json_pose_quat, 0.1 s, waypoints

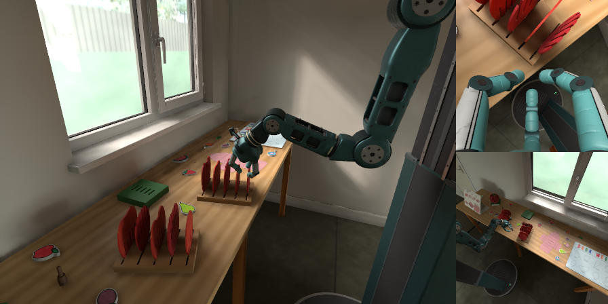R 433 -173 949, 1 -46 -89, -99 -10 4, 25, tips 0 -21 153, 18 11 152, -18 10 152. Base. Camera 470 649 1353, 3 -92 -38, -100 -4 1
{"arm": {"position": [0.433, -0.173, 0.949], "rotation": [0.174, 0.725, -0.646, 0.164], "gripper": 0.025, "thumb": [0.000, -0.021, 0.153], "index": [0.018, 0.011, 0.152], "middle": [-0.018, 0.010, 0.152]}, "base": [0.000, 0.000, 0.000]}

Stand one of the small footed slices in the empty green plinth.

{"arm": {"position": [0.428, -0.203, 0.943], "rotation": [0.165, 0.700, -0.678, 0.151], "thumb": [0.000, -0.021, 0.152], "middle": [-0.018, 0.011, 0.152]}}
